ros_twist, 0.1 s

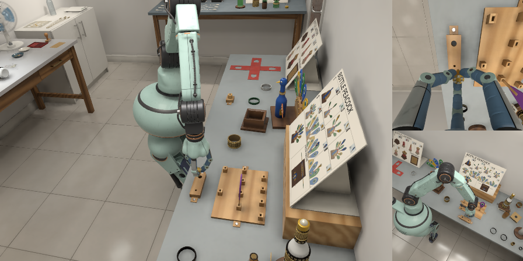R 169 -440 883, 0 -1 -100, 86 -51 0, 9, tips 0 -11 145, 12 6 145, -11 6 145. Base. Camera 400 -1211 1650, -23 77 -59, 97 23 -8

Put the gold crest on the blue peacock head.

twist: {linear: {x: 0.103, y: 0.183, z: 0.088}, angular: {x: 0.00, y: 0.01, z: 0.08}}
gripper: {position: 0.007}
thumb: {thumb_x: 0.000, thumb_y: 0.000, thumb_z: 0.000}
index: {index_x: 0.000, index_y: 0.000, index_z: 0.000}
middle: {middle_x: 0.000, middle_y: 0.000, middle_z: 0.000}
cmd_vel: {linear: {x: 0.000, y: 0.000}, angular: {z: 0.00}}
